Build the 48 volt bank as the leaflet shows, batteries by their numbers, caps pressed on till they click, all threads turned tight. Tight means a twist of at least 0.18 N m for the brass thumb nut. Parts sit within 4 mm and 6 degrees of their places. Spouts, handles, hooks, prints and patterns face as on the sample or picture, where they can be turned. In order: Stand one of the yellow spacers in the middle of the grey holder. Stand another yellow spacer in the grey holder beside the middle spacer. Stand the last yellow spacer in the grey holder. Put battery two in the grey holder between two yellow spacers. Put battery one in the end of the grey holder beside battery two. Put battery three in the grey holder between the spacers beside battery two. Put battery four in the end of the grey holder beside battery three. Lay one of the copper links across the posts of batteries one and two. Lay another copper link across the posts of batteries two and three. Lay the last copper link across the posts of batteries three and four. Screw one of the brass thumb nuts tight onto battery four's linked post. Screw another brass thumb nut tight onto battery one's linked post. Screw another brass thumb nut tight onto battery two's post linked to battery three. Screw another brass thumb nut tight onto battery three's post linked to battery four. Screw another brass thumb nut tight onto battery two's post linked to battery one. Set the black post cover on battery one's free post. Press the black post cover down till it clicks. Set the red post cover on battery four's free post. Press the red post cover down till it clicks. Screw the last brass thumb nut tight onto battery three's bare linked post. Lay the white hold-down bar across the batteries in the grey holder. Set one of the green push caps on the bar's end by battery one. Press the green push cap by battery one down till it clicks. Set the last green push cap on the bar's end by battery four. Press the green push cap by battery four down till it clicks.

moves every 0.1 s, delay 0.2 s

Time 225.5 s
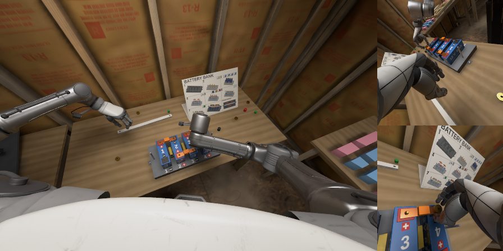C555 R512653352500600500522500598031t515528634i526573636m507577635r489543569e587615290 L407638346500600500400500506028t515472635i526427635m506428635r489457571e350565274 E505555

R502499498499443501500
R501499498499442501500
R500499498499441501500
R500498499499447502500
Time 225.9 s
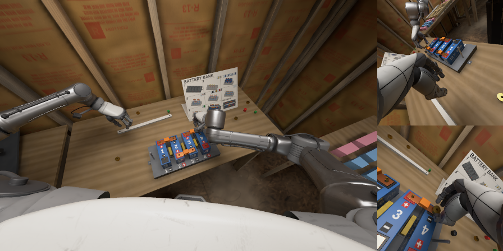C555 R511652352502600500444501583028t515529634i526573635m507573635r489543571e608594297 L407638346500600500400500506028t515472635i526427635m506428635r489457571e350565274 E505555

R501497500499455502500
R503498501499460501500
R503498501500462501500
R502498501500463500500e476484519
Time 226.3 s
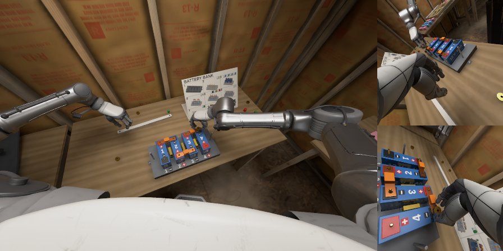C555 R511652352501600500403501525028t515529634i526573635m507573635r489543571e608567310 L407639346500600500400500506028t515472635i526427635m506428635r489457571e350565273 E505555

R500498498499462500500
R500498497498456500500
R500498498499449500500
R499499498499444500500
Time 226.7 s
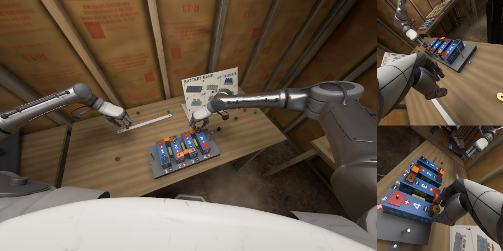C555 R512652352501600501404501471028t515529634i526573635m507573635r489543571e598565317 L407638346500600500400500506028t515472635i526427635m506428635r489457571e350565273 E505555

R499499498499442499500
R499498497499442499500e439501517
R500499497499442499500e439496515
R501499498500442498500e443491512
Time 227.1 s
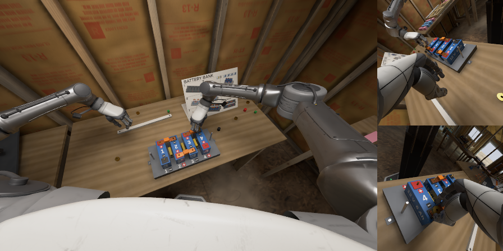C555 R512652352499600501445500417028t515529634i526573635m507573635r489543571e583569321 L407639346500600500400500506028t515472635i526427635m506428635r489457571e350565273 E505555

R501499498501442498500
R501498499501441499500e462492505
R502499498500442499500
R501502499500451498500
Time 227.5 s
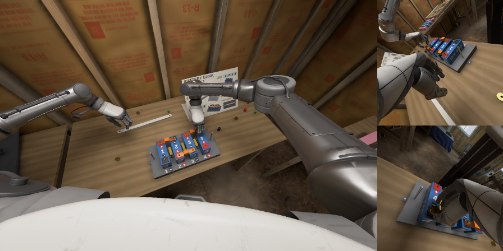C555 R512651352499600500524501403028t515529634i526573635m507573635r489543571e564566326 L407638346500600500400500506028t515472635i526427635m506428635r489457571e350565273 E505555

R501509498500466498500t500499500i500499500
R501510499501481499500t500502500i500496500m500496500
R501506499501492500500t501504500i500495500m500495500
Ri500495500m500495500
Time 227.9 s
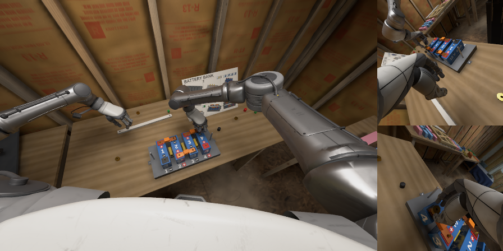C555 R512654352500600499582499443028t515529634i526572635m507573635r489543571e557565327 L408638346500600500400500506028t515472635i526427635m506428635r489457571e350565273 E505555

R501500498t501504500i500495500m500496500
Rt501511497i499494498m500495498
Rt503529489i497486495m499487494r500501497
R501499499500514500500t506544477i496478490m499481489r500500497e497502499
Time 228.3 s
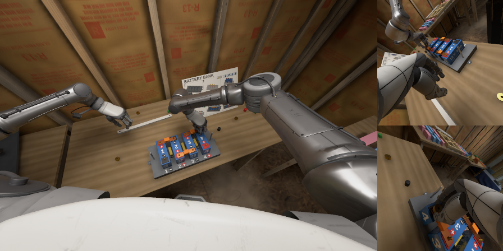C555 R512655352500600500584500446019t515532634i526567636m507567635r489543571e556565327 L407638346500600500400500506028t515472635i526427635m506428635r489457571e350565273 E505555

R501499498500535500500t507547473i496475488m499479488r500500497
R502499498500550500500t507548472i496474488m498478488r500500497e506510498
R502499498500555500500t507548472i492472487m500477488r500500497
R503499497500556501500t506544475i491472488m502490496r500500497e525507497
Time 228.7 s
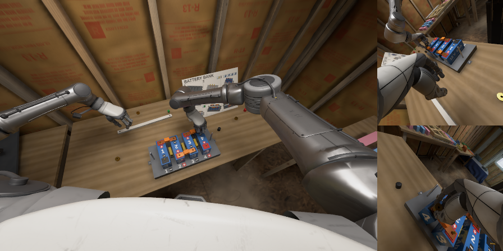C555 R512655352500600501563500422010t516537632i531565635m503561632r489543568e557566326 L408638346500600500400500506028t515472635i526427635m506428635r489457571e351565273 E505555

R504499497500557501500t504539479m500495498r500501497
R504499496500556501500t503533484i495476491m501507504r500501497e541506494
R504500495500556501500t501526489i496479493m501514508r500501497e548504491
R504500495500556501500t501519493i496485495m501508504r500501497e552502487
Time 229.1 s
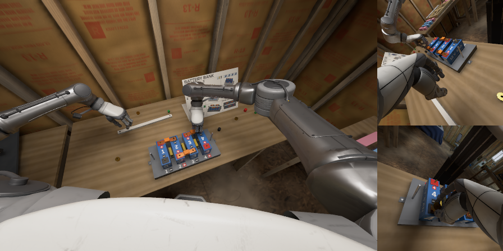C555 R512655352501600501478501402006t517538633i527569636m506549627r489545563e572569324 L408639346500600500400500506028t515472635i526427635m506428635r489457571e351565273 E505555

R504501494500557502500t500510497i496489497m501510505e554500484 L501498498
R504501494500556502500t500506498i496490497m501511505r500501499e550496483
R503502494500556501500t500504500i497491498m501513507r500502499e544490484
R502502493500550501500t500502500i498492498m501514507r500501500e530481491
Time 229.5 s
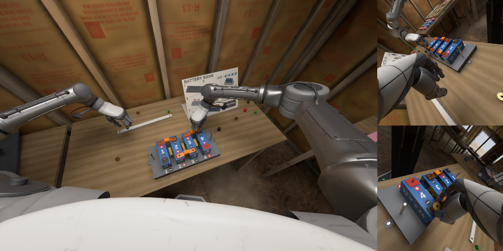C556 R512654353501600501420501440007t516537633i528570636m506550627r489545560e588568320 L407638346500600500400500506028t515472635i526427635m506428635r489457571e350565272 E505555

R501501492500542502500t500503500m501513507r500500501
R500501492500535502500t500502499e519501489
R497501490499535502500t499500500i497492498m501512506r500499502e525542473
R498501491500541501500t499499500m501512506r500499503e524571460
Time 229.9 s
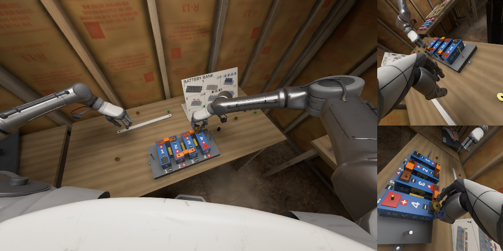C555 R512655353501600500400501504009t516537634i528571637m506552629r489546561e601560316 L407638346500600500400500506028t515472635i526427635m506428635r489457571e350565273 E505555

R500502493501547500500t500501500i497492498e513581455
R499501494501551501500t500504499i497490498m501511506r500500501e497577458
R498501495501554501500t500506498i497489497m501509505r500501499e482569465
R498501497501556500500t500508498m500504502r500501498e469560474
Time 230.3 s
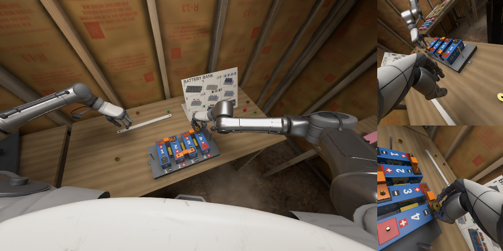C555 R512654352501600499420501560011t516536634i527572637m506554629r489545563e610582302 L407638346500600500400500506028t515472635i526427635m506428635r489457571e349565273 E505555

R499501498501557500500t500508498i499492498m500498499r500501498
R499500499501556500500t501513496i499492498m500496498e448545489
R499500499501553499500t501512496i499494498
R498500499501536499500t500504499i499498500m500499500
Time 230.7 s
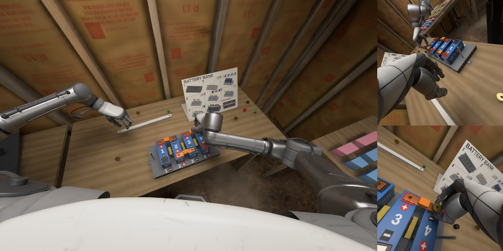C555 R512655352499600499497501600013t516534634i527568636m506559632r489547561e595611290 L407638346500600500400500506028t515472635i526427635m506428635r489457571e350565274 E505555

R498499499501517499500t500501500i500501500m500502501r500500501
R499499499501505499500t500499500i500502500
Ri500502500m500503501
Ri500502500
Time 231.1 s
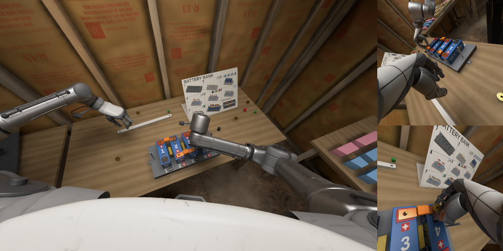C555 R512655352499600500530500595016t515532634i526569636m506559632r489547562e584618289 L407638347500600500400500506028t515472635i526427635m506428635r489457571e350565274 E505555

Rt500498500i500504500m500506501
Rt499496500i500504500m500511502r500498502
Rt499496500m501514502r500498505
Rt500498500i499500500m501512502r500499506
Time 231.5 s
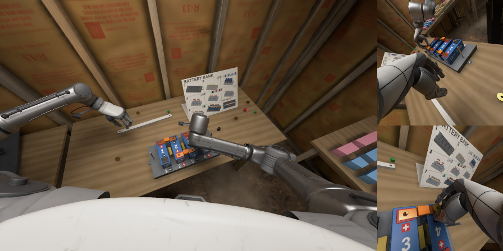C555 R512655352500600500530500595023t515530634i526573636m506565634r489546563e584618289 L407638346500600500400500506028t515472635i526427635m506428635r489457571e350565274 E505555

R501495499500495500500i499499499m501505501r500499506e506494505
R501488499500487500500t500501500m500499500r500499504e515488508
R501488499500472500500m500497500e531479508
R502493499500456500500r500499501e545470507
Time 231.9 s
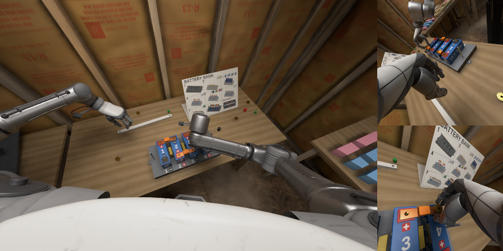C555 R512654352500600500525500597031t515528634i525573636m507576635r489544569e585617289 L407638346500600500400500506028t515472635i526427635m506428635r489457571e350565274 E505555

R502497499500446500500e551460508
R502499499500443501500r500500501
R501499499499442501500
R500499498499442501500e524433531
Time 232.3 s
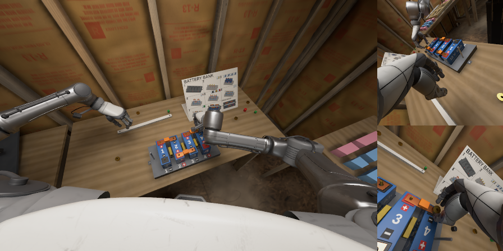C555 R512652352502600500453501588028t515528634i525573635m507573635r489543571e604601294 L407638346500600500400500506028t515472635i526427635m506428635r489457571e350565274 E505555

R500497499499446502500
R502497500499454502500
R503497501499459502500e483437536
R502498501500461501500
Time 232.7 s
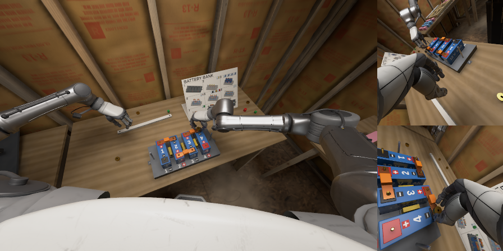C555 R511652352501600500408501538029t515528634i525573635m507573635r489544571e610580304 L407638346500600500400500506028t515472635i526427635m506428635r489457571e350565274 E505555

R501497501500462500500e476488518
R500498498499462500500
R500499497498455500500
R500498498499448500500
